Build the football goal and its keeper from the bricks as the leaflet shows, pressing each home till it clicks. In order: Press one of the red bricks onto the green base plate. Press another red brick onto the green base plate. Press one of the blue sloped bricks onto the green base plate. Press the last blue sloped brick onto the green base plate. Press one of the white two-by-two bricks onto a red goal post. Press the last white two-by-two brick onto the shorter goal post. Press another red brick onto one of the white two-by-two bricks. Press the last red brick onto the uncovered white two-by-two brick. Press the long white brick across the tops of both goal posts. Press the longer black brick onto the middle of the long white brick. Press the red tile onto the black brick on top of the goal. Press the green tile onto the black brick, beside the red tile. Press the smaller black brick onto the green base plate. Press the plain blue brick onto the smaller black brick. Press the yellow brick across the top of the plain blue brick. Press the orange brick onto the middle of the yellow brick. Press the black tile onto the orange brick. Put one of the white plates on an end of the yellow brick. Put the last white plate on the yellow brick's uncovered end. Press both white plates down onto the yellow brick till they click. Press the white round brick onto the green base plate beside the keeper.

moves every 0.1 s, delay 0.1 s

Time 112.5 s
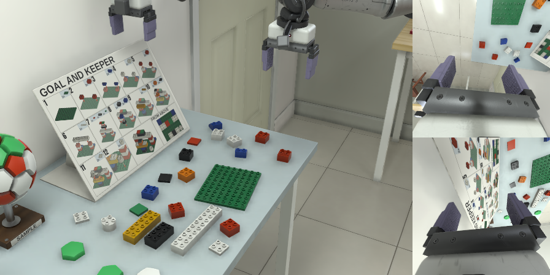C530 R451605564500600500586500449094e476586636 L547612516500600500414500550094e626571538

hold
R501501500
R507505502499498499500
R516513504498496497500
R527521508498494495500
R538527511497493494500e527515520
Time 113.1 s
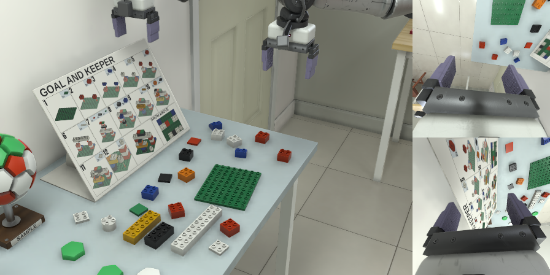C530 R454607564502600499588498452094e478587638 L547612516500600500414500550094e626571538

R547531515495492493500e535517526
R554532518493491491500e538516532
R558530522493491490500e541514536
R561526524492492489500e544511538
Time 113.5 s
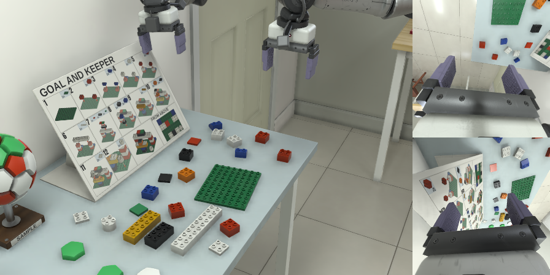C530 R473620570513599493592485463094e491594649 L547612516500600500413500550094e626571538

R561522525492493489500e544507538
R558517525492495489500e543503538
R552511524492496490500e540500535
R545506522493497491500e536497531
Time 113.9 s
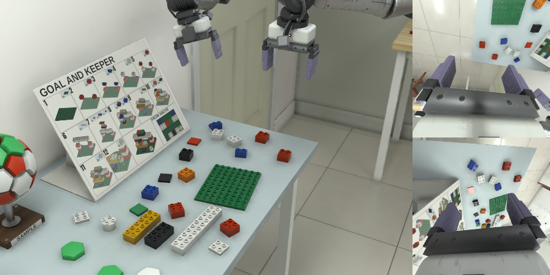C530 R499629580529594483591467475094e510597665 L547612516500600500414500550094e626571538

R537503518495498493500e530495525
R527501513496499495500e522495519
R517500508497500497500e514497513
R508500504e507499506
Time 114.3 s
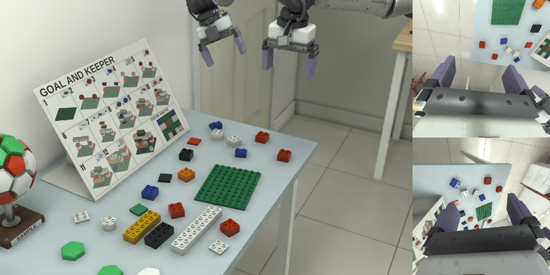C530 R515631588539589476588456482094e523595676 L547612516500600500413500550094e626571538

R502500501500500499500
hold
R499500500
hold
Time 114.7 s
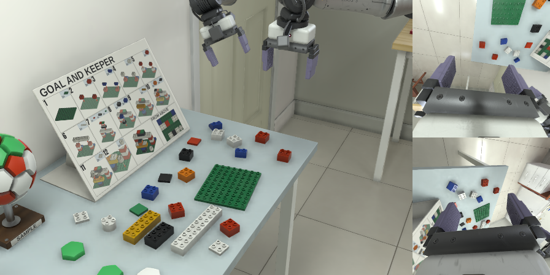C530 R518631589541588475587454482094e525595678 L547612516500600500413500550094e626571538

R500502502
R501510508502502499500
R503525521506505498500
R507542539510508496500
